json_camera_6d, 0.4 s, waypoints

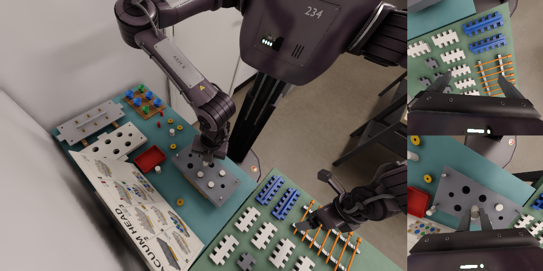R 11 90 675, -10 55 83, 97 23 -4, 20. L 331 246 548, -10 55 83, 92 -27 29, 110. Base. Camera 740, 9 -55 -83
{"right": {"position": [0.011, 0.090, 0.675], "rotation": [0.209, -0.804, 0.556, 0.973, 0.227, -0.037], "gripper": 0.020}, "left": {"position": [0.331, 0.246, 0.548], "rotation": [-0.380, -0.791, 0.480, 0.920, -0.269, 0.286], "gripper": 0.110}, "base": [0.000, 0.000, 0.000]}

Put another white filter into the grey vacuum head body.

{"right": {"position": [0.035, 0.090, 0.695], "rotation": [0.208, -0.806, 0.554, 0.973, 0.226, -0.038], "gripper": 0.000}, "left": {"position": [0.331, 0.246, 0.548], "rotation": [-0.380, -0.790, 0.481, 0.920, -0.269, 0.285], "gripper": 0.110}, "base": [0.000, 0.000, 0.000]}
